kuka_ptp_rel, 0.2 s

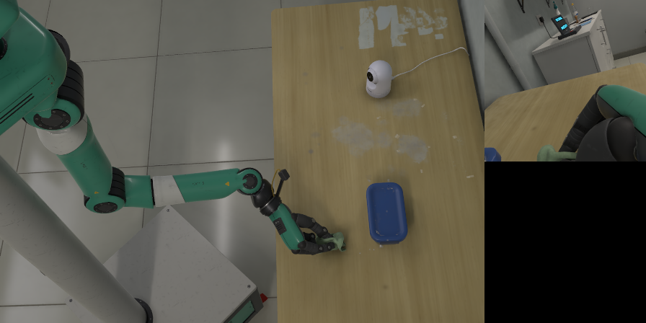R joints 36 -9 89 -62 -52 147, 395 -424 774, 56 -58 -59, -72 -70 0, 0, tips 21 51 151, 25 72 154, 9 56 78. Camera -73 -866 2396, 26 42 -87, 71 -70 -13

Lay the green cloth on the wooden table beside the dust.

PTP_REL {A1 2.42, A2 0.12, A3 -2.54, A4 -1.55, A5 3.66, A6 1.70}
